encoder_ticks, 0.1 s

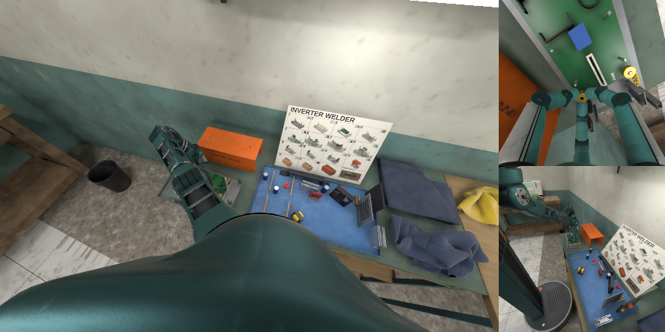R joints -48 51 42 -37 -110 -68, 472 346 47, 1 1 -100, -33 94 0, 12, tips 0 -14 151, 13 7 151, -12 7 152. Torso joints 673. Base. Camera 98 13 734, 53 10 -84, 19 -98 0
1499,2628,2526,1629,796,1269,12,0,-14,151,13,7,151,-12,7,152,673,0,0,2048

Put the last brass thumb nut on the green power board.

1499,2629,2513,1632,805,1276,0,0,-1,144,-3,-5,140,4,-3,142,673,0,0,2048
